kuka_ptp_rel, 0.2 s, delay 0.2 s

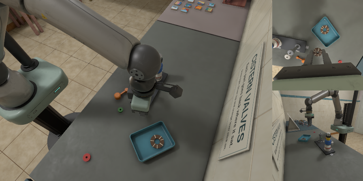R joints -31 37 -22 81 15 64 -11, 606 167 191, 0 0 -100, 29 -96 0, 30. Torso joints 526. Camera 712 -33 646, -30 46 -83, 87 49 -4

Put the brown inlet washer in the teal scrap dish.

PTP_REL {A1 2.11, A2 3.91, A3 0.34, A4 0.01, A5 1.41, A6 -3.37, A7 0.09}
GRIP(19.7)
